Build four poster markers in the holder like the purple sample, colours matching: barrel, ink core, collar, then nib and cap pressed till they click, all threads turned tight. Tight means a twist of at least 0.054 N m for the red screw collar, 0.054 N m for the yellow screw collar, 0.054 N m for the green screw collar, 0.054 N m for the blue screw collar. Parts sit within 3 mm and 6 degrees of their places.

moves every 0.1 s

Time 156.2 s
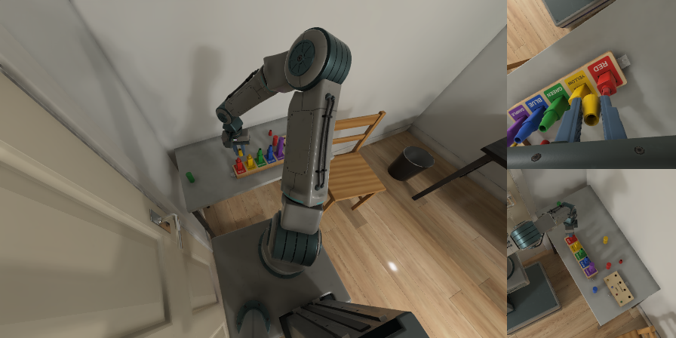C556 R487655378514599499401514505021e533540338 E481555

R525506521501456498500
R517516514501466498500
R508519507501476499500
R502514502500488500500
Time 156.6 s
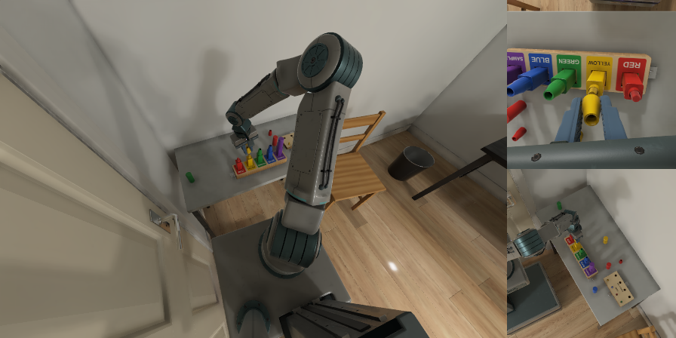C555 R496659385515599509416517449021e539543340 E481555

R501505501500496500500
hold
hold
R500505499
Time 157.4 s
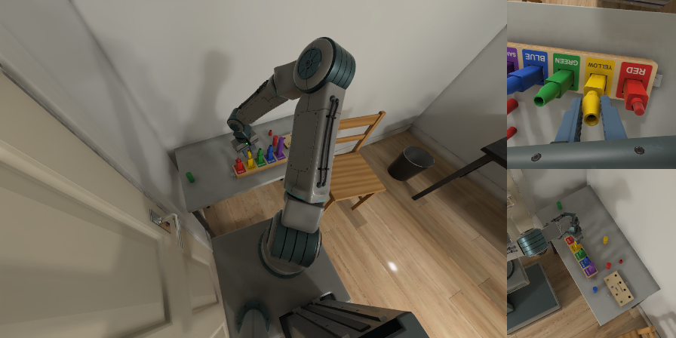C555 R497665385515598510418518446021e538545343 E481555

R500507500e502505505
R500504501
R502501502
R502500501500500501500
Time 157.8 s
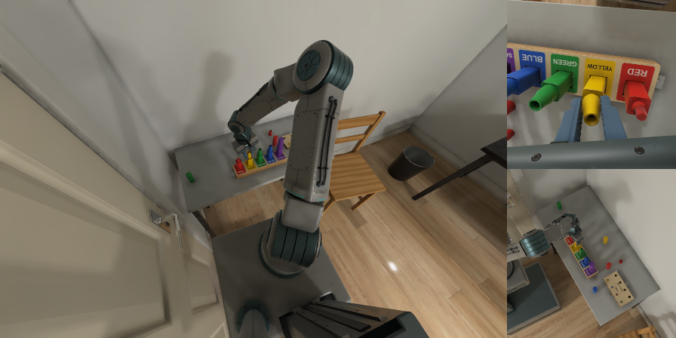C556 R497667385515598510418518446021e538547344 E481555

R502500501499500503500
R501501501496500506500
R500501500494500508500
R499502499494500509500
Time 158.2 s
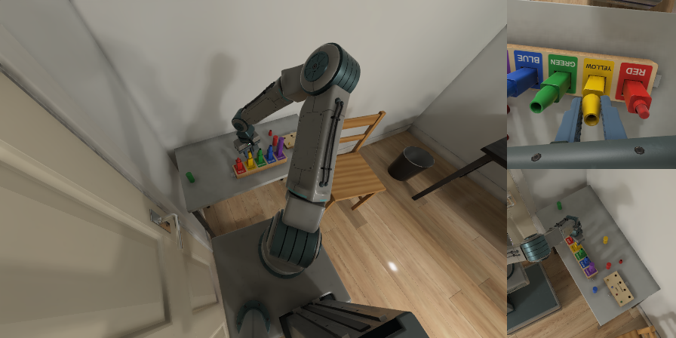C555 R497667386510599507417512445021e544549345 E481555

R499502499495500508500
R499501500497500505500
R500500500
hold
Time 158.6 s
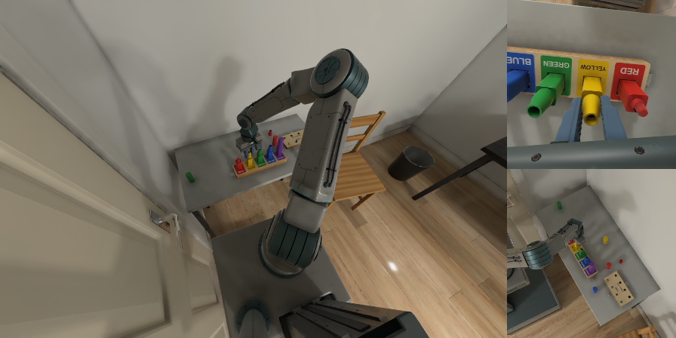C556 R497668385500600501417501445021e549551345 E481555

hold
hold
R500500500499525501500
R500500500499550501500
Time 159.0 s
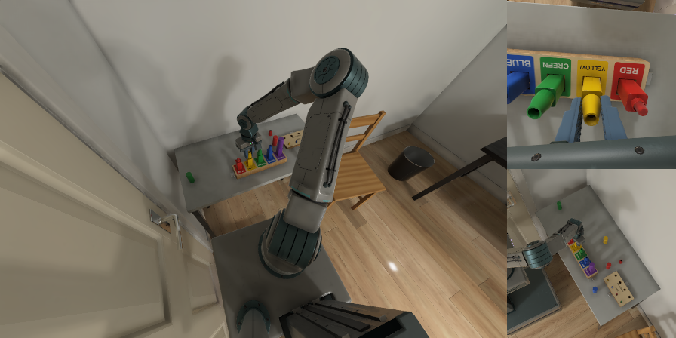C556 R497668385501600501415501447021e548551345 E481555

R500500499500561500500
R499500499500561499500
R500501499499562500500
R500501500499563500500
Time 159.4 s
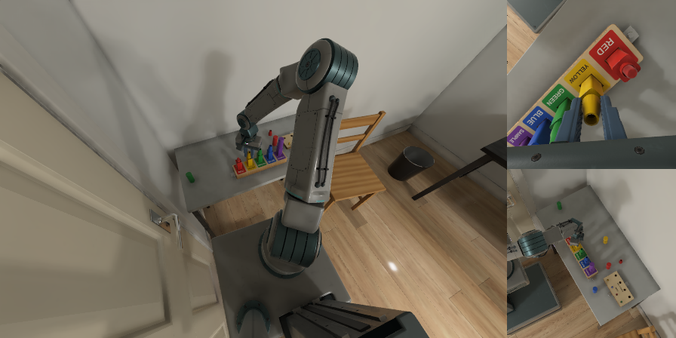C555 R497668385500600501409500540021e538545343 E481555

R500501500500562500500
R500501500500562499500
R500501499500562500500
R501501499500562500500
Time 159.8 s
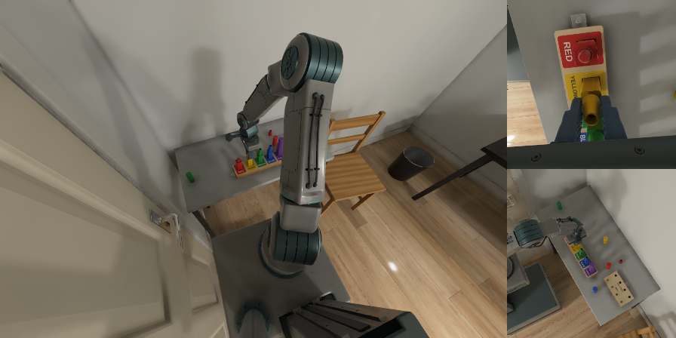C555 R497668385500600501474499597021e528541340 E481555

R501501499499562500500
R501501500499562500500
R500501500499562499500
R500501499499562499500
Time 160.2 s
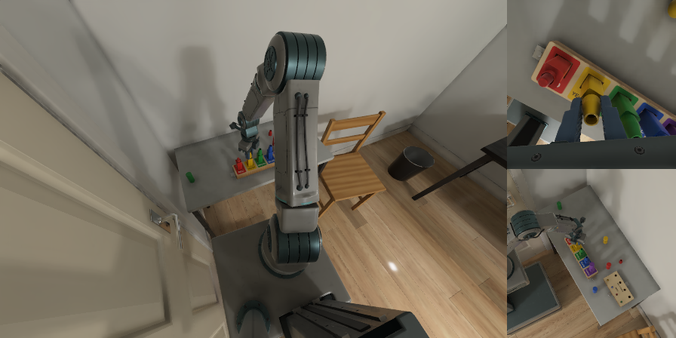C555 R497668385500600501559500581021e519540338 E481555

R501501499500562499500
R501501499500562500500
R501501500500562500500
R501501500500562499500
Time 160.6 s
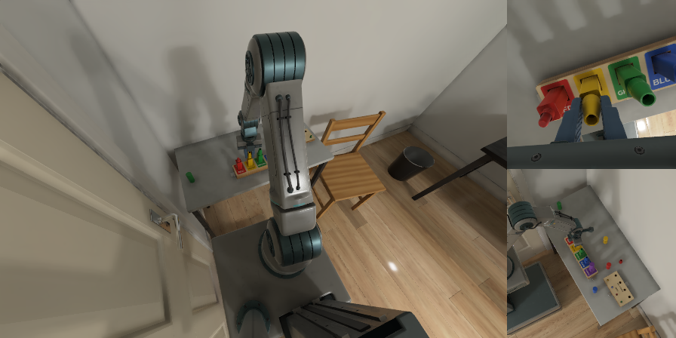C555 R497668385500600501599500516021e510539335 E481555

R501501500500562499500e480502495
R501501500500562499500
R502501500500562499500
R501501500500562499500
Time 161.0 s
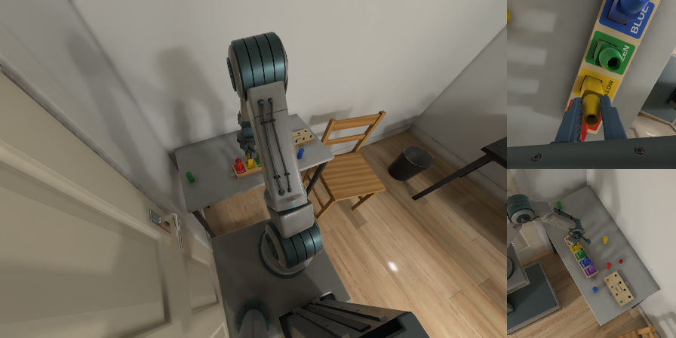C555 R496667385500600500575501433021e502539333 E481555

R501501499500562499500
R501501499501562499500
R501501499501562499500
R501501500500561499500
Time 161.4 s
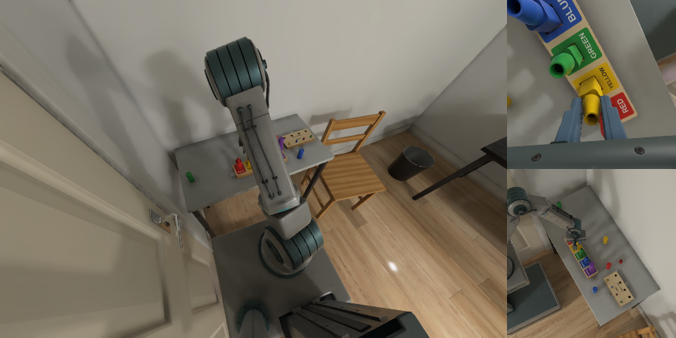C555 R497667385500600501484501401021e492541330 E481555

R501501500500561500500
R501501500501562500500
R501501500501562499500
R501501500501558499500
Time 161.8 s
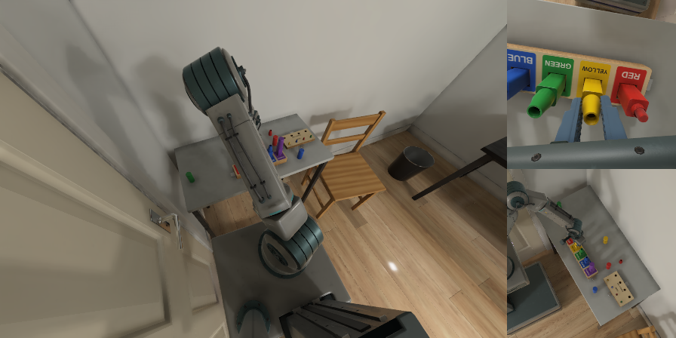C555 R497668385499600500413500450021e483545328 E481555

R501501501501538499500
hold
R501500501500502499500
hold
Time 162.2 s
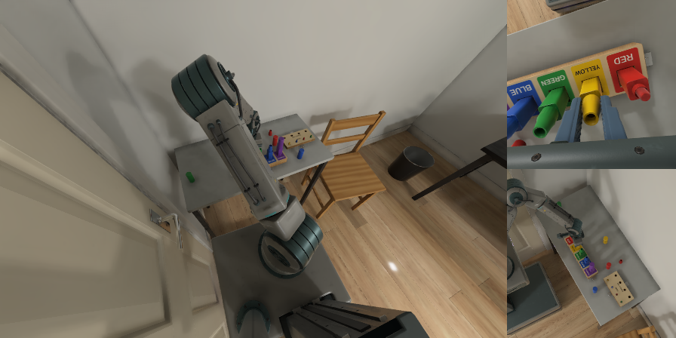C555 R496668385500600500402500482021e479547327 E481555

hold
R501500500501499499510
R502499500501495499500
R501499500500475500500
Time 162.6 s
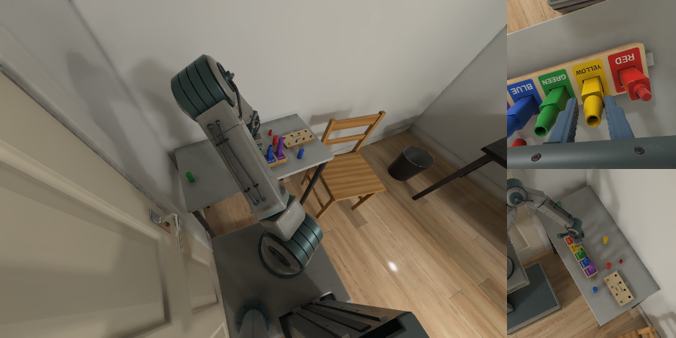C555 R497668385500600501402500481031e479546327 E481555

R500500500499453500500
R500500500499440500500
R499500500499438500500
R499500500499438500500
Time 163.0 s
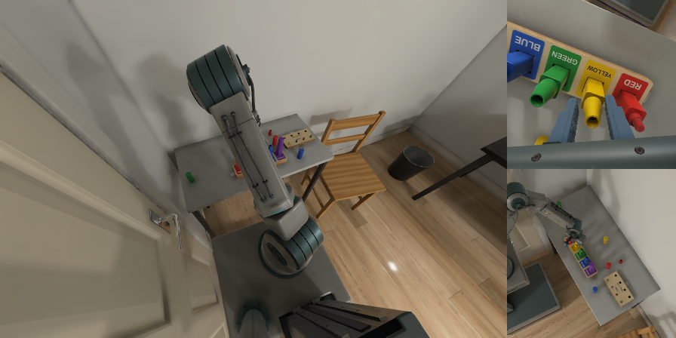C555 R497667385501600500443501418031e487543329 E481555

R500500500499438500500
R500500500499438501500
R500499500499438501500
R500500500500438500500
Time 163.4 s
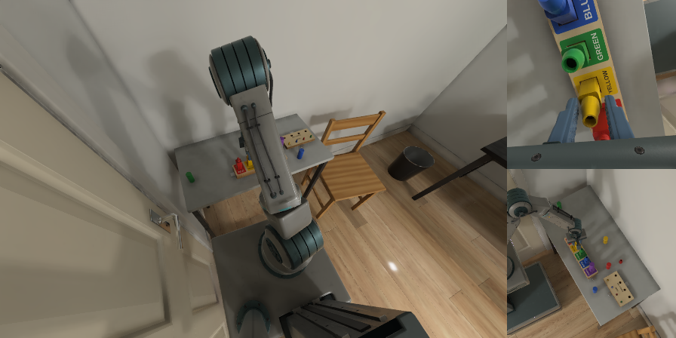C555 R497667385500600500517500402031e496540332 E481555

R499500500500438500500
R499500499499438500500
R500500500499438500500
R500500500499438500500
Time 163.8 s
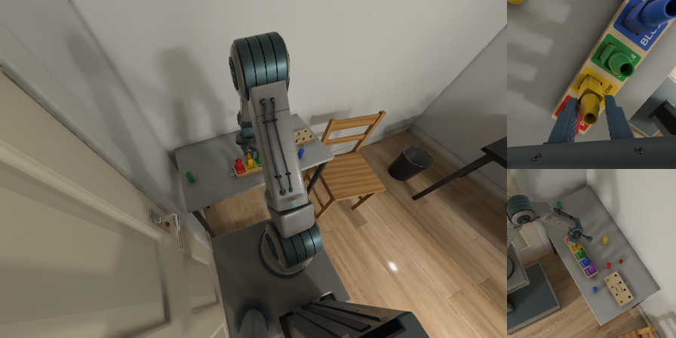C555 R497667385501600501592500462031e505539334 E481555

R500500500499438500500
R500499500499438501500
R500500500499438501500
R500500500500438500500
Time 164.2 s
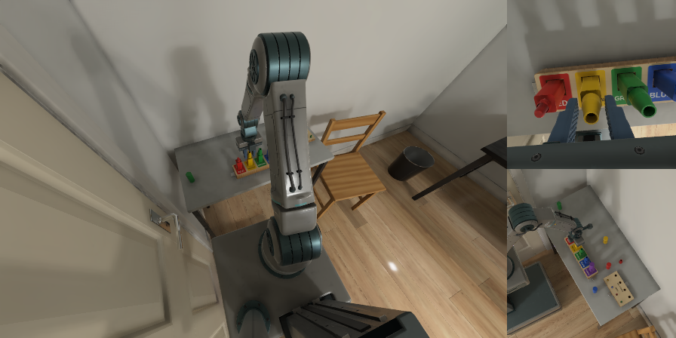C555 R497667385500600500588500548031e514539336 E481555

R499500500500438500500
R499500499500438500500
R500500500500439500500
R500500500500439500500
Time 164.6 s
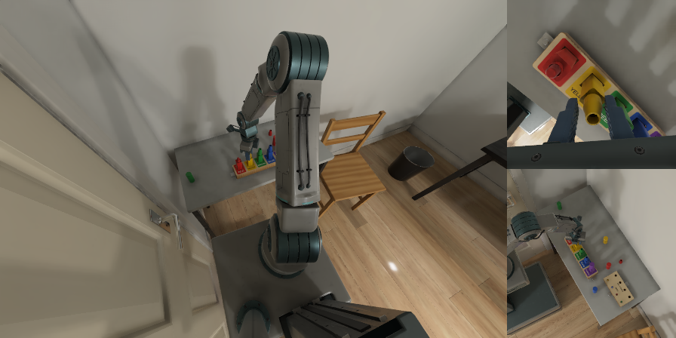C555 R497667385501600501518499598031e523540338 E481555

R500500500500438500500e528507508
R500500500499438500500
R501500500499438501500
R500499500500438501500
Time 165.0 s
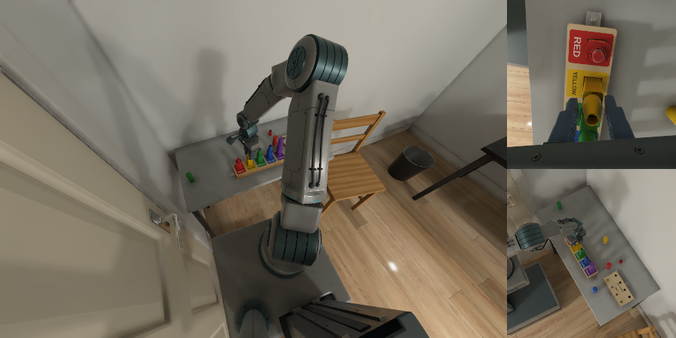C556 R497668385501600500435500576031e534543342 E481555

R500499500500438500500
R499500500501438500500
R499501500500438501500
R500500500500438500500
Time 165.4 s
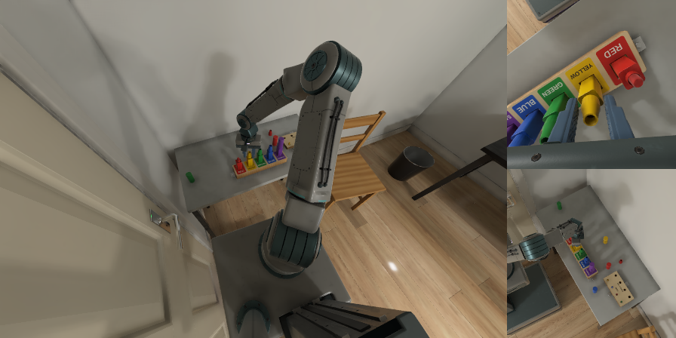C555 R497668385500600500400500497031e544548344 E481555

R501499501500442500500
R500500500500463500500
R499500500500486501500
hold
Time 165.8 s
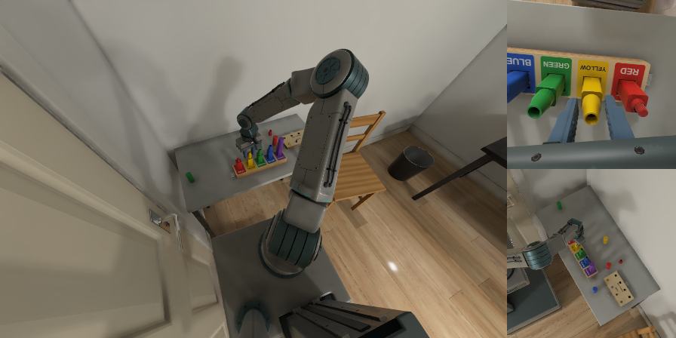C556 R497668385501600500416501445031e549552346 E481555

R500500499500500500500
R501500499500500500486
R500501500
R500502500500504500500
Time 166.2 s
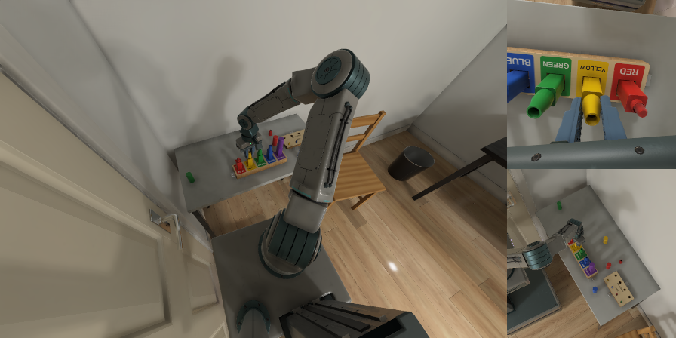C555 R497668385500600501417500445021e550552346 E481555

R500502500500525500500
R500503500500548500500
R500503500499560500500
R500503500499562499500
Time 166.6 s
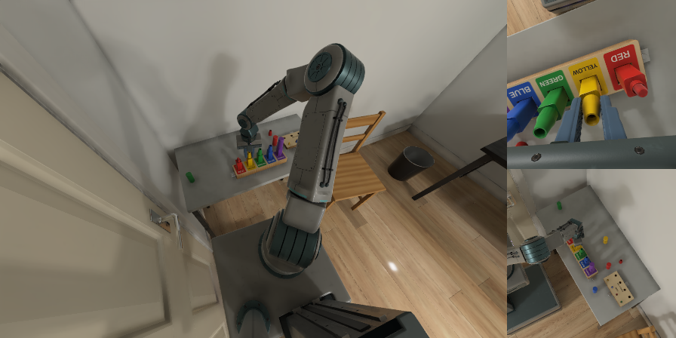C555 R497668386500600501400500496021e544548344 E481555

R501503500499563499500
R501503499500564500500
R501503499500564500500
R501503499499563500500
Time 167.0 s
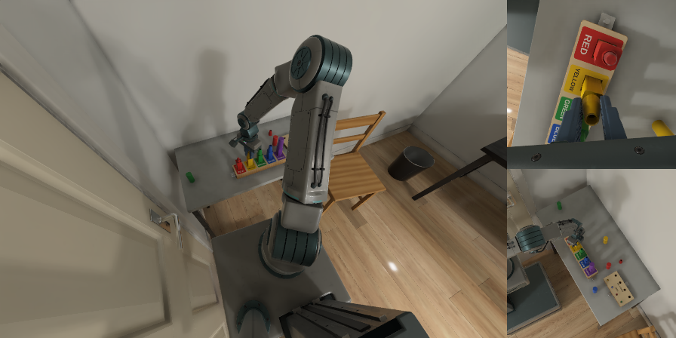C555 R497668386500600501435499576021e533543341 E481555

R501504500499563499500
R501504500499563499500
R501504499499563499500
R501504499500563500500
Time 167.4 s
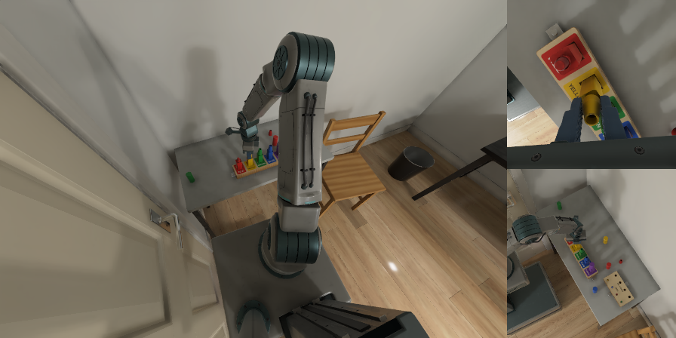C555 R497667386500600501517499599021e524541339 E481555

R501504499500563500500
R501504499499564500500
R501504499499564499500
R501504499499563499500
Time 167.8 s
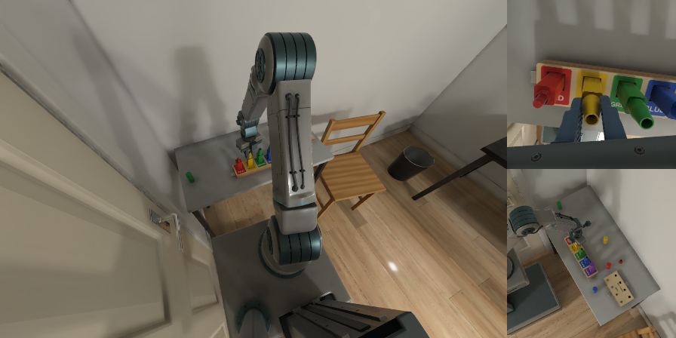C555 R496667386500600501587500548021e515539337 E481555

R501504499500563499500
R502504499500563500500
R502505499500563500500
R502505499500563499500
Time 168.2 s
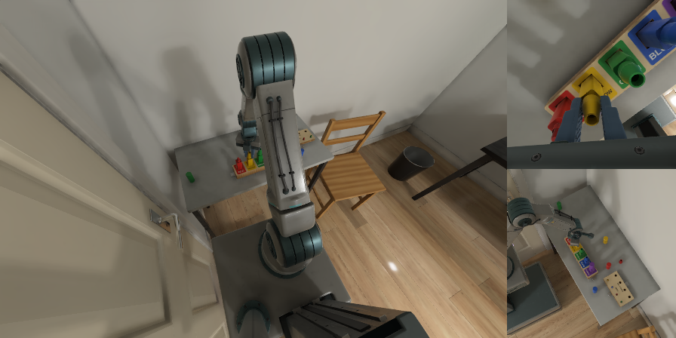C555 R497668386499600501593501463021e506539334 E481555

R501505499500564499500
R501505499500564499500
R501504499500563499500e479506497
R502504500500563499500
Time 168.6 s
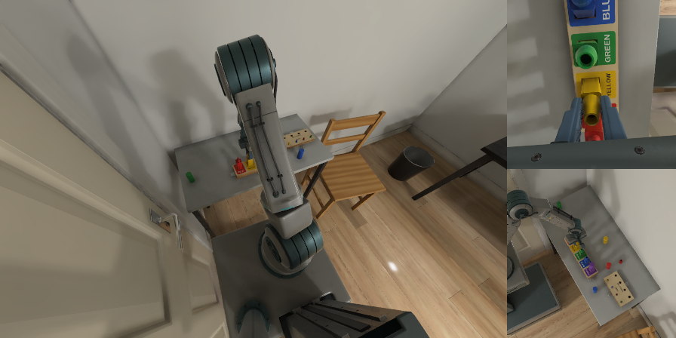C555 R496668386500600501529501404021e497540332 E481555

R502504500500563499500
R501504499501563499500
R501504500501563499500
R501504500501564499500
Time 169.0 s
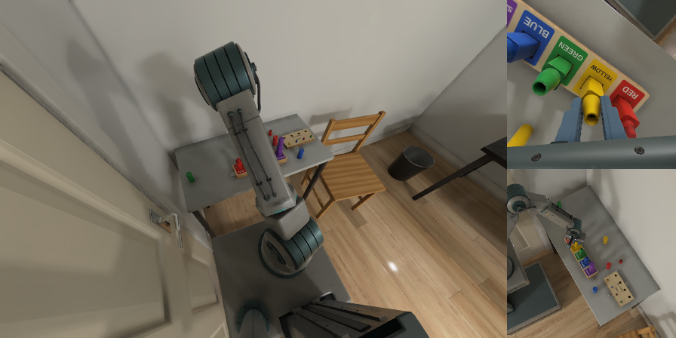C555 R497668386500600500445500417021e488543330 E481555

R502504500501564499500
R502504500501559499500
R502504501501538499500
R502504501501516499500
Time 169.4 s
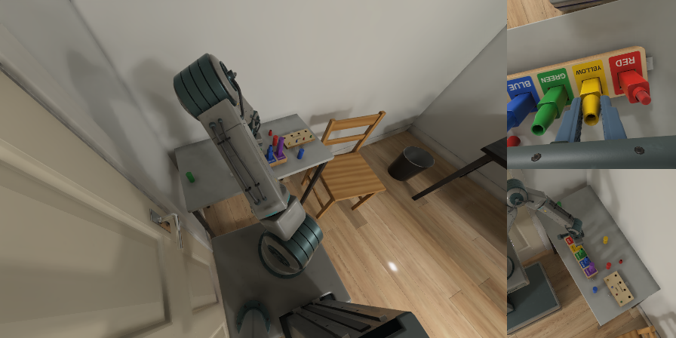C555 R497668385500600500402500478021e479547328 E481555

hold
hold
R502502500500500499510
R502501500500496499500
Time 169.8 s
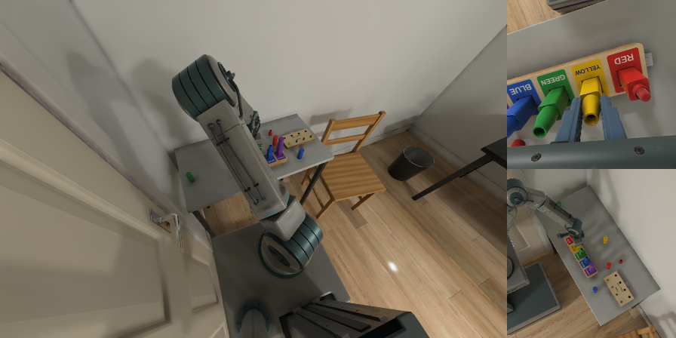C555 R496668386500600501402500481021e479547328 E481555

R501501500500476499500
R500499500500453500500
R500499500499441500500
R500500501499438500500
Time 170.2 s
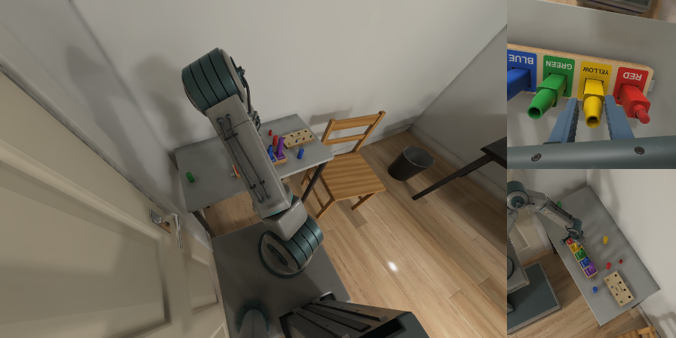C555 R497668385501600501426501432031e484544329 E481555

R499501500499438500500
R500500500499438501500
R501500500499438501500
R500500501500438500500
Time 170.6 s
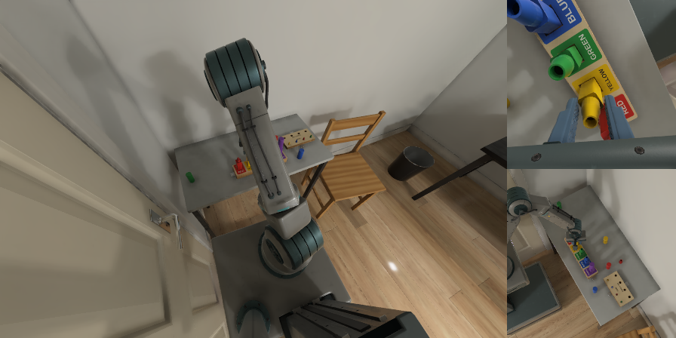C555 R497668385500600500495500400031e494541332 E481555

R499500500500438500500
R499500499499438500500
R500500500499438500500
R500500500499438500500
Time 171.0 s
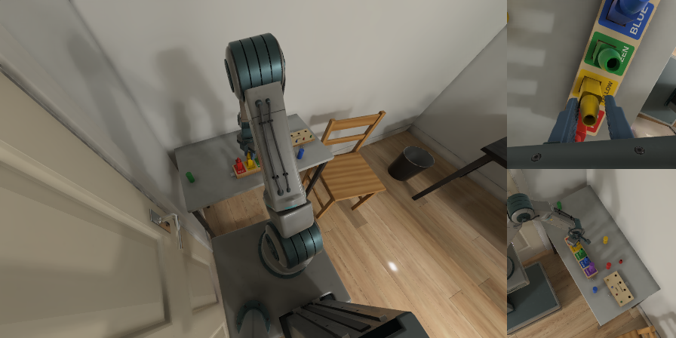C555 R497668385501600501582500442031e503540334 E481555

R500500500499438500500
R500500500499438500500
R500500500499438501500
R500500500499438501500
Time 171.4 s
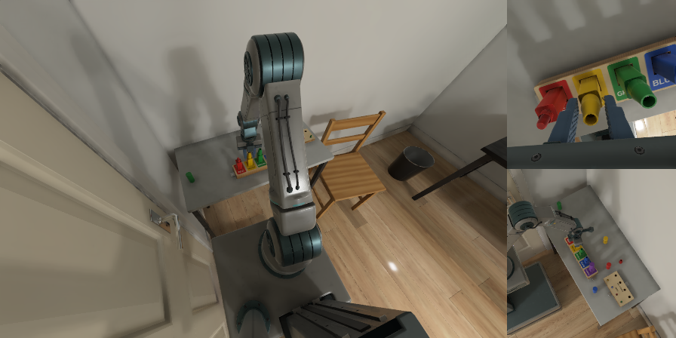C555 R497668385501600500596499527031e512539336 E481555

R500500500500438500500
R500500500500438500500
R499501499500438500500
R500500500500438500500
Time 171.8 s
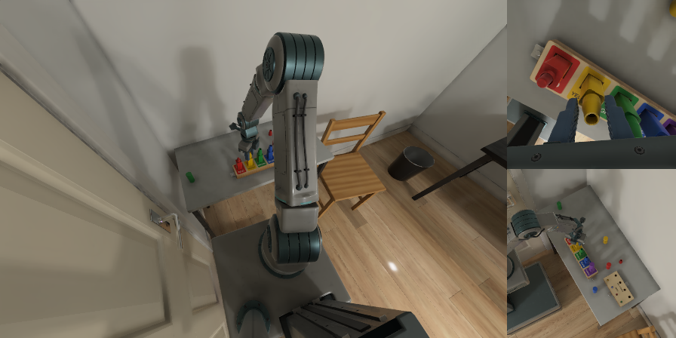C555 R497668385501600501549499587031e521540339 E481555

R500500500500438501500
R500500500500439501500
R500500500500439500500
R499500500500438500500
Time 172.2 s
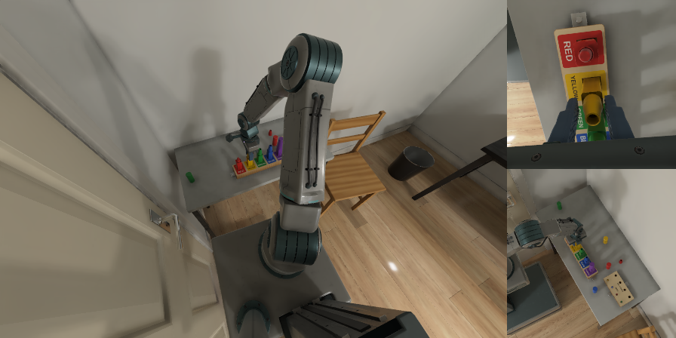C556 R497668385500600501454500589031e530543341 E481555

R499500500500438500500
R500500500500438500500
R500500500500438500500
R500500500500438500500
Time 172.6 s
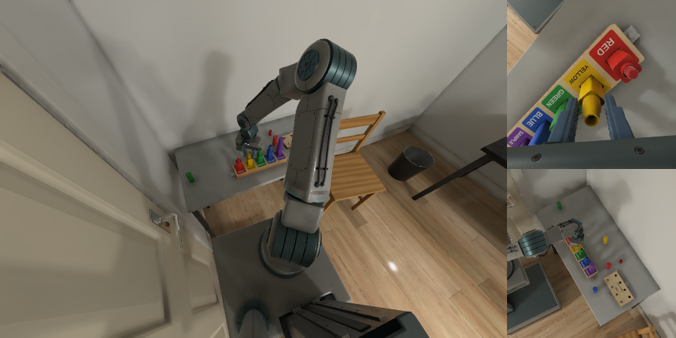C555 R497668385501600500402501519031e540547344 E481555

R500500500500438500500
R500500500500442501500
R500500500500463501500
R500500500500485500500
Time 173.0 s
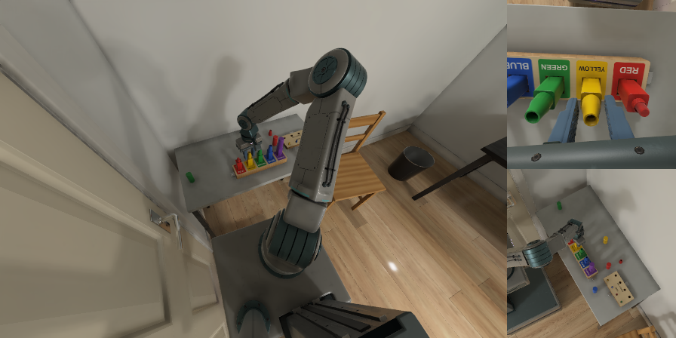C556 R497669385500600500415500447031e548551346 E481555

hold
R500500500
R501500501500501500486
hold
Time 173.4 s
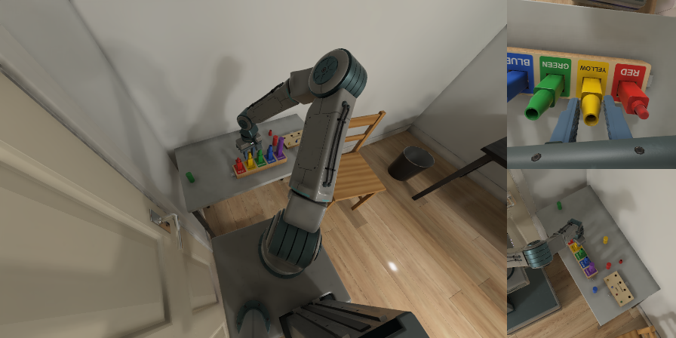C555 R497668385501600500417501445021e548552346 E481555

hold
hold
R500500500500504500500
R500500500500524500500
